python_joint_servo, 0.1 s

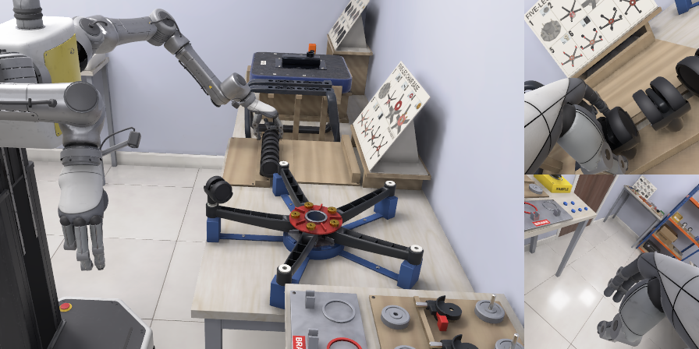R joints 102 122 -104 124 -114 90 -79, 364 -579 1093, 0 0 -100, 17 -99 0, 38, tips 14 24 134, 26 77 136, 7 78 135, -11 44 71. L joints 51 80 -93 86 4 -10 99, 658 524 850, 14 0 -99, -99 1 -14, 42, tips 12 -12 134, 16 -94 135, 7 -47 80, -11 -44 71. Torso joints 761. Base. Camera 640 -1289 1620, 0 89 -46, 100 2 4
right.servo_j([1.772, 2.127, -1.812, 2.165, -1.993, 1.577, -1.378])
right.gripper.move(0.038)
right.move_thumb(0.014, 0.024, 0.134)
right.move_index(0.026, 0.077, 0.136)
right.move_middle(0.007, 0.078, 0.135)
right.move_ring(-0.011, 0.044, 0.071)
left.servo_j([0.885, 1.392, -1.630, 1.495, 0.074, -0.182, 1.736])
left.gripper.move(0.042)
left.move_thumb(0.012, -0.012, 0.134)
left.move_index(0.016, -0.094, 0.135)
left.move_middle(0.007, -0.047, 0.080)
left.move_ring(-0.011, -0.044, 0.071)
torso.move(0.761)
base.move(0.000, 0.000, 0.000)

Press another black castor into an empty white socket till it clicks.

right.servo_j([1.772, 2.126, -1.812, 2.164, -1.993, 1.578, -1.378])
left.servo_j([0.884, 1.390, -1.631, 1.493, 0.075, -0.181, 1.736])
left.gripper.move(0.039)
left.move_thumb(0.013, -0.016, 0.134)
left.move_index(0.016, -0.095, 0.135)
left.move_middle(0.006, -0.047, 0.081)
left.move_ring(-0.011, -0.044, 0.072)
